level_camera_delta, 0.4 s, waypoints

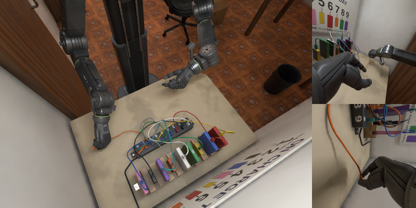R -236 703 139, -58 69 -43, 60 0 -80, 0, tips 12 32 104, 13 51 106, 5 37 53, -8 36 47, -18 35 43. L 43 591 386, -84 53 12, 20 10 97, 12, tips 12 -22 104, 12 -57 105, 5 -37 62, -8 -34 56, -18 -33 50. Base. Camera 759, 1 90 43, 100 -1 0

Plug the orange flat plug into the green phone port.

R499501500499500501500t503511496i502489496m500500500r500500500l500500500 L500500499500500500501t500500500i500500500m500500500r500500500l500500500 B500500500
